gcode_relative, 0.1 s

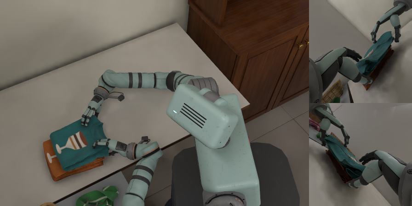R 528 -292 58, 35 61 -71, 35 62 70, 66, tips 13 1 105, 18 79 105, 3 78 105. L 472 -162 56, 68 -16 -71, -69 17 -70, 65, tips 13 -1 105, 18 -78 105, 4 -79 105. Base. Camera 329 569 1331, -5 -60 -80, -100 7 1

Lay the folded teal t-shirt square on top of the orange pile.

T1 G91 G1 X1.3 Y3.4 Z-0.4 A0.3 B-0.1 C0.0 S60.0
T1 M100 (middle) -0.4 -1.1 -0.2
T2 G91 G1 X3.0 Y-1.3 Z-0.1 A-0.1 B-0.5 C-0.2 S55.9
